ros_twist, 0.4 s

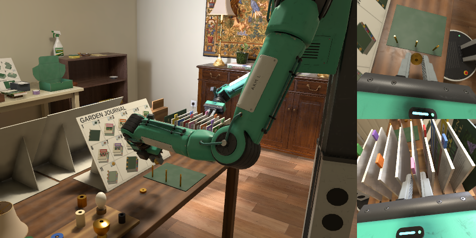R 426 -464 134, 24 85 -47, 96 -27 1, 17. L 502 102 125, -14 -61 -78, -97 23 -1, 24. Base. Camera 131 1123 612, 26 -92 -29, -96 -28 3

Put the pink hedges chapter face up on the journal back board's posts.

right_twist: {linear: {x: 0.005, y: 0.021, z: -0.011}, angular: {x: 0.00, y: 0.00, z: 0.00}}
right_gripper: {position: 0.017}
left_twist: {linear: {x: 0.000, y: 0.000, z: 0.000}, angular: {x: 0.00, y: 0.00, z: 0.00}}
left_gripper: {position: 0.001}
cmd_vel: {linear: {x: 0.000, y: 0.000}, angular: {z: 0.000}}
